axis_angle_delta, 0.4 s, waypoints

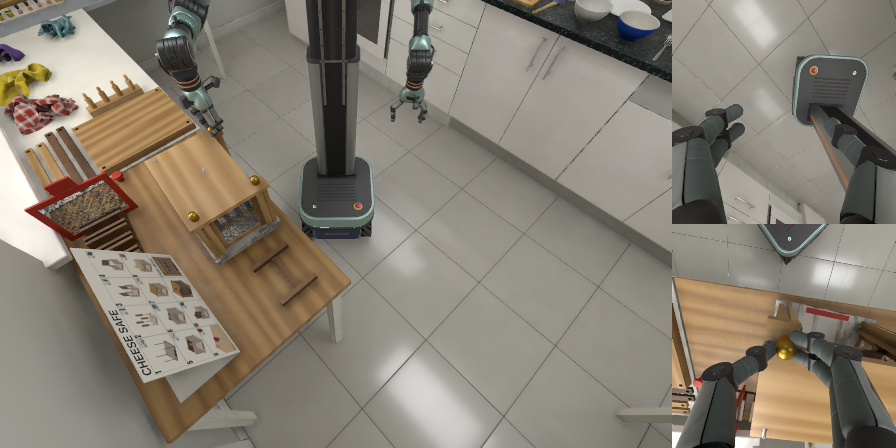R 383 -365 1039, 0 1 -100, 59 81 1, 13, tips 0 -16 144, 12 14 146, -12 16 146. L 115 289 829, 0 0 -100, 1 -100 0, 90, tips 0 54 145, 12 -53 147, -12 -53 147. Base. Camera 1136 29 1734, -51 -2 -86, 0 100 -2

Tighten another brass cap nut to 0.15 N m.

right position: -0.1 0.1 0.1; rotation: -0.01 0.00 -1.00 51.8; gripper: 0.0; thumb: 0.0 1.1 -0.4; index: 0.0 -1.1 -0.4; middle: 0.0 -1.1 -0.4
left position: 0.0 0.0 0.0; rotation: 0.39 0.92 0.02 0.1; gripper: 9.0; thumb: 0.0 0.0 0.1; index: 0.0 0.0 0.0; middle: 0.0 0.0 0.0
base: 0.0 0.0 0.0
